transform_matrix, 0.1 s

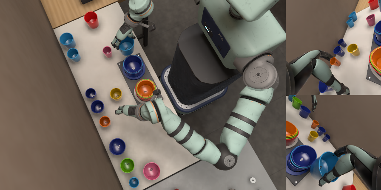R 435 -169 173, 0 0 -100, 99 11 0, 73, tips 13 -6 105, 17 79 105, 4 80 105. L 542 118 155, -1 0 -100, -86 51 1, 81, tips 13 14 101, 18 -92 102, 3 -93 103. Base. Camera 546 258 1050, -9 -20 -98, -90 44 -1
right matrix: -0.110 0.994 -0.004 0.435 0.994 0.110 -0.004 -0.169 -0.004 -0.005 -1.000 0.173; gripper: 0.073; thumb: 0.013 -0.006 0.105; index: 0.017 0.079 0.105; middle: 0.004 0.080 0.105
left matrix: -0.512 -0.859 -0.012 0.542 -0.859 0.512 0.000 0.118 0.006 0.011 -1.000 0.155; gripper: 0.081; thumb: 0.013 0.014 0.101; index: 0.018 -0.092 0.102; middle: 0.003 -0.093 0.103
base: 0.000 0.000 0.000

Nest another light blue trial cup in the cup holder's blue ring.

right matrix: -0.239 0.971 -0.005 0.435 0.971 0.239 -0.005 -0.123 -0.004 -0.006 -1.000 0.170; gripper: 0.058; thumb: 0.013 0.003 0.107; index: 0.018 0.073 0.106; middle: 0.004 0.077 0.105
left matrix: -0.556 -0.831 -0.002 0.584 -0.831 0.556 0.004 0.152 -0.003 0.004 -1.000 0.144; middle: 0.003 -0.094 0.103
